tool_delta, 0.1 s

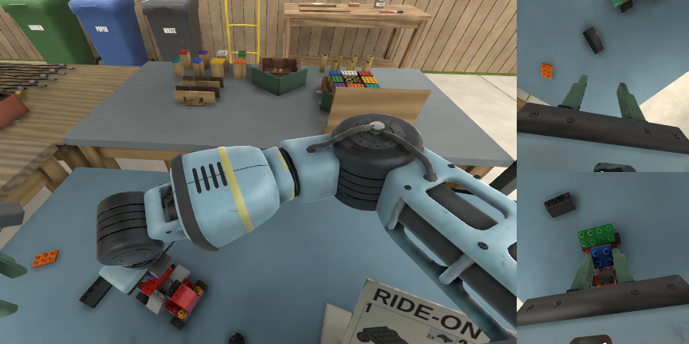R -211 445 175, -26 95 15, 47 -1 88, 31. L -385 376 113, 0 100 1, 41 1 -91, 50. Base. Head -7 46. Camera 1298, 0 72 70, 100 0 0

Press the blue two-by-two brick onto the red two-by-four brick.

R499498501500500500470 L500500500 B500500500 E501500
